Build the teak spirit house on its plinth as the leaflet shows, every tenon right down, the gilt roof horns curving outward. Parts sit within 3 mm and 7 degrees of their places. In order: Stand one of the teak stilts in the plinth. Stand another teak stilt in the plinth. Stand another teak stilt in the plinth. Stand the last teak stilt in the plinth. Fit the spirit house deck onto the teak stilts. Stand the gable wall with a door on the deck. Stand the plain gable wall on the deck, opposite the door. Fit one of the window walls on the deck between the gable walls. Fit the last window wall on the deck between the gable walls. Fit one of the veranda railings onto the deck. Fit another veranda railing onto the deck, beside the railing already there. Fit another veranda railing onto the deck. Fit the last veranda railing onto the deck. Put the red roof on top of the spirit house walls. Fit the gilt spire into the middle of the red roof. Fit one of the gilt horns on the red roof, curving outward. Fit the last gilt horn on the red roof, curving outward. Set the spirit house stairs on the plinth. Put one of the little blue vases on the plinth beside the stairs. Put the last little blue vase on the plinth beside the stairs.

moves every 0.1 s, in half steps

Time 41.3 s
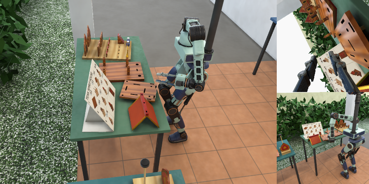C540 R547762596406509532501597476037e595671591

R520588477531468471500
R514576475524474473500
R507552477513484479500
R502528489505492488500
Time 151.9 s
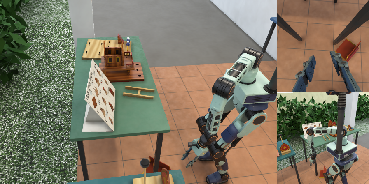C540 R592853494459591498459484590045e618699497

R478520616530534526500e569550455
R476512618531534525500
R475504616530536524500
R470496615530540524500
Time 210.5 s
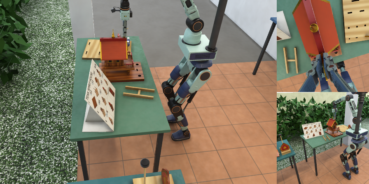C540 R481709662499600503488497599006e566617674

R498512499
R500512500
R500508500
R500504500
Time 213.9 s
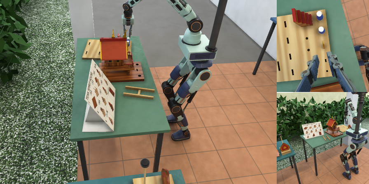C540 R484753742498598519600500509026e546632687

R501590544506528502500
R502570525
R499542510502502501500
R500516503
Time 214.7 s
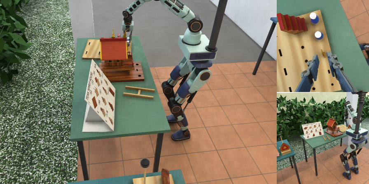C540 R484766747499598521600501501026e537642690

R498530496
R498544499499500502500
R500552500
R500552500
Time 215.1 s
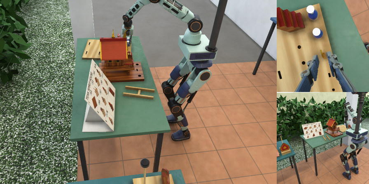C540 R484776747499598521600501501026e534647691

R500548500
R500538500
R500532500500500500500
R500518500
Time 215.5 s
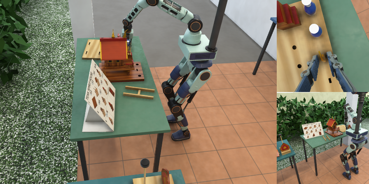C540 R484785747499598521600501501026e531653693

hold
hold
hold
R500500500500500500474
hold
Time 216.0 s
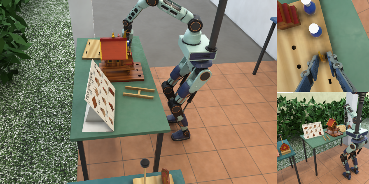C540 R484785747499598521600501501025e531653693

hold
hold
hold
hold
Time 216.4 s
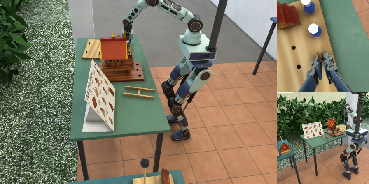C540 R484785747499598521600501501006e531653693

R498498499
R498488499
R498474499
R497456497500498500500
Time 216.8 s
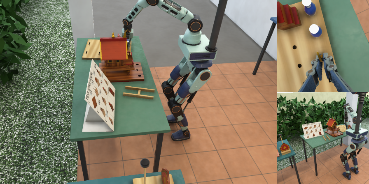C540 R483782747499598521600501501006e532651692

R495444490500496500500
R487424472500488500500
R477406453500478500500
R468400437501464498500
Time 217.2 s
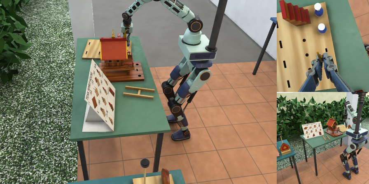C540 R480765741496598521599502511006e538640687

R466404430500454497500
R461408423498448499500
R461410420498444499500
R458412415500444500500
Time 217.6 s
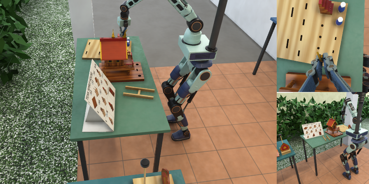C540 R472744724489598518588501547006e548629682

R456416413500444500500
R456420411498444499500
R453422411498444499500
R455424409500444500500
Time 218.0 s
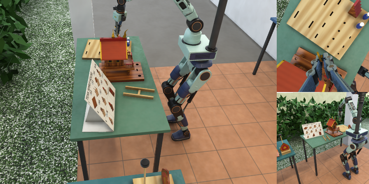C540 R464728707484598513564501576006e554624680

R453426408500444500500
R453430405500446500500
R451436404500446500500
R450438400499446502500
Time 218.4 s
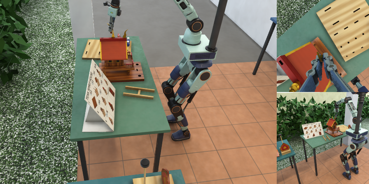C540 R452710684480598505522499598006e553625678

R451444398499448502500
R451460398499460502500
R451480404500472500500
R467510434500484500500
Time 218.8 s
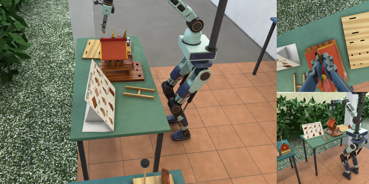C540 R442701661479598499491499600006e544635673

R482532466
R494524489
R497510497497500500500
hold
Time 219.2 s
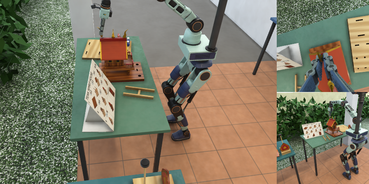C540 R440705657479598498488500599006e541638672

hold
hold
R503504503499500502500
R505508504496500502500
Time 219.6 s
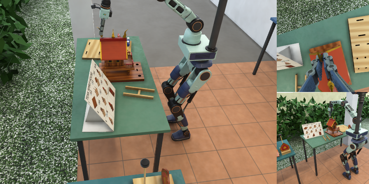C540 R440706657479598497488501599006e542637672

R505508504494500500500
R500510503
R499512502
R500512500
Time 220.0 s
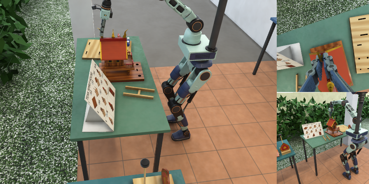C540 R440708658479597494488503599006e542637673

R501510498
R500510500
R500512500
R500512500
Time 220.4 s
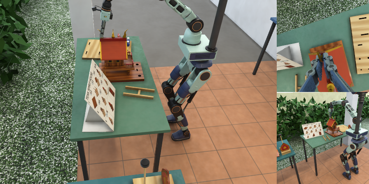C540 R440710658479598494488503599006e542637673

hold
hold
R500504500500500500540
R500504500500500500540
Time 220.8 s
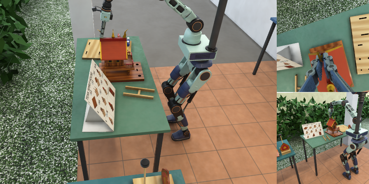C540 R440711658478597494488503599006e542637673

R500504500500500500540
R500498500500500500540
R500498500500500500540
R500500500500500500530
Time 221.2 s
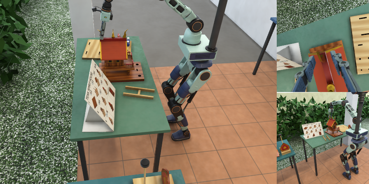C540 R440711658478597494488503599054e542637673

R500500500
hold
R500492500
R500478500
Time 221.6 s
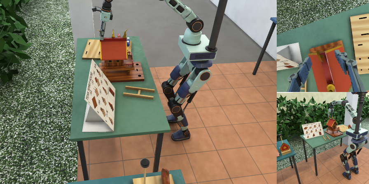C540 R440711658478597494488503599070e542637673

R500454500
R499430502
R505426528
R514444571
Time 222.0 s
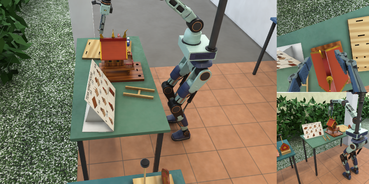C540 R441697660478597495488503599070e543636674

R521474609500502503500
R523506622499502504500
R525528623499504504500
R523540622500504506500
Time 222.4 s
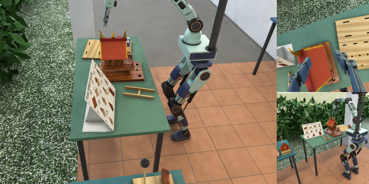C540 R445697685475597494489503599070e550627685

R523546622502504507500
R523550622502504507500
R523554619500504506500
R523556616500504506500
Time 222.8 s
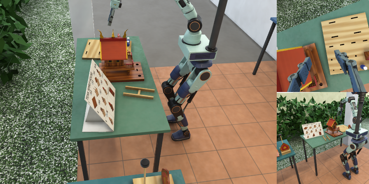C540 R450706709471596495492502600070e555624696

R521556612500504506500
R523560613502504507500
R520564611502504507500
R521566609500504506500
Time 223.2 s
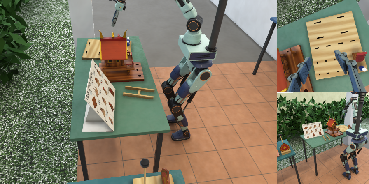C540 R455721737466594497495501600070e556627707

R521568606500504506500
R521572606502504507500
R521578606502504507500
R519580602502504507500
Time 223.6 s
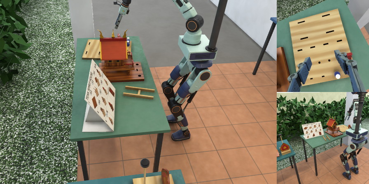C540 R460737761461592498497501600070e554634721

R517584592502504504500
R515588583502504504500
R511582563
R508564536
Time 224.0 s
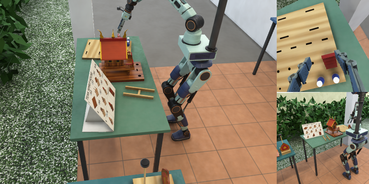C540 R463756779459591499499501600070e553647735

R504540514
R502518504
hold
hold
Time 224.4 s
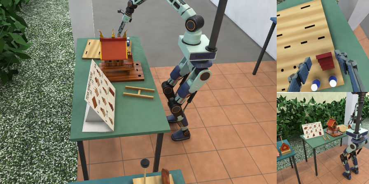C540 R464762781459591500500500600070e552651737

R499516502
R500538503
R500554503
R502556501
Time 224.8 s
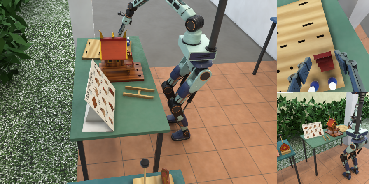C540 R464769782459591500500500600069e551655739

R500550500
R500540500
R500524500
hold
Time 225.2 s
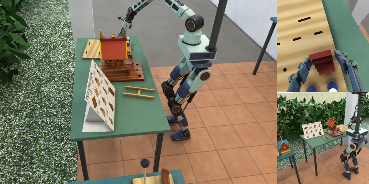C540 R464778782459591500500500600070e550660741

hold
R500498500500500500460
R500500500500500500460
R500500500500500500460
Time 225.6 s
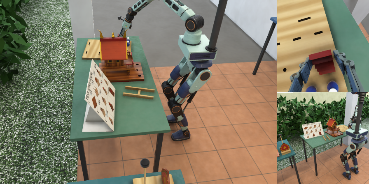C540 R464777782459591500500500600063e550660741

R500500500500500500460
R500500500500500500460
R500500500500500500490
R500498500500500500490
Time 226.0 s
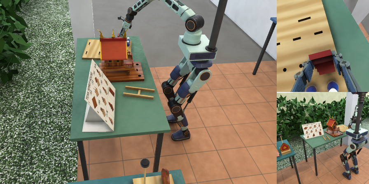C540 R464777782459591500500500600049e550660741

R500488500500500500490
R500474500
R501456496
R502442483
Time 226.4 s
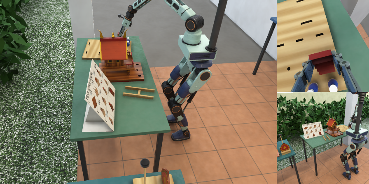C540 R464770781458591500500500600049e551657740

R512434450
R526436419
R542448398
R555464392
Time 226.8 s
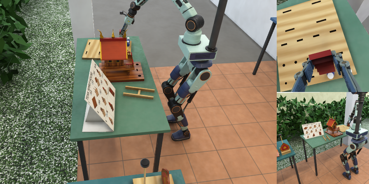C540 R469759765458591501500499600049e556639730

R562478390
R568484389
R568488389
R568492389
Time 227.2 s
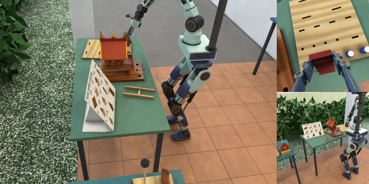C540 R486754738458591500500499600049e566624720

R565496387498496499500
R562500384498492499500
R555504383498490499500
R548508382498490499500
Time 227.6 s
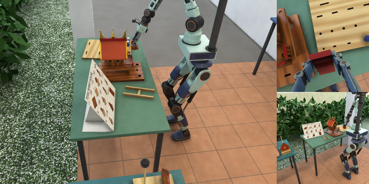C540 R499755712458591498494499600049e573617711

R539514377498490499500
R530518375498490499500
R521524377498492499500
R511532376498494499500e453514451
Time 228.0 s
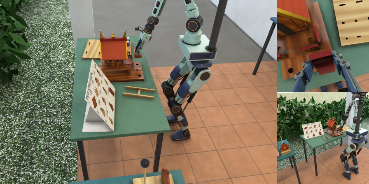C540 R505760685459591495488500599049e570616701

R500542385e438528456
R491548401e431540460
R490548433e435544480
R493544462e448540499
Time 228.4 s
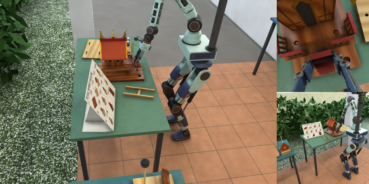C540 R503769667459591495488500599049e555623692

R495526485e471526506
R498508496500500500500e492510506
Re500500503
hold
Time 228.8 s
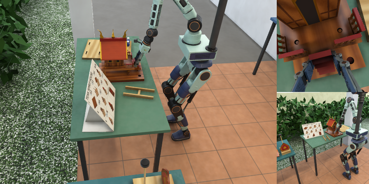C540 R503772665459591495488500599049e552626693

R502500501
R502502504
R505504507
R503508505
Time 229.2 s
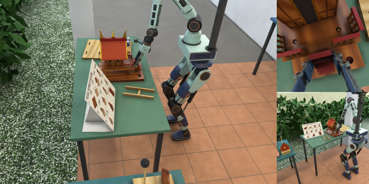C540 R503773666459591495488500599049e551627693

R503510503
R500510500
R500510500
R500512500
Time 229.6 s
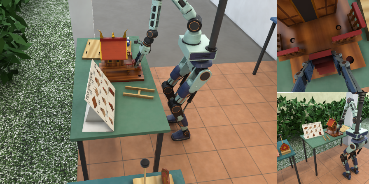C540 R504775666459591495488500599049e549629695

R500512500
R500510500
R500508500
R500506500
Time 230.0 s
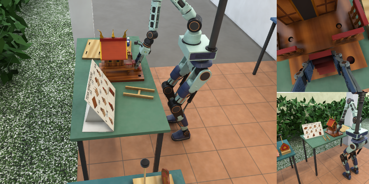C540 R504777666459591495488500599049e547631696

hold
R500504500500500500500
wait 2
R500500500
hold
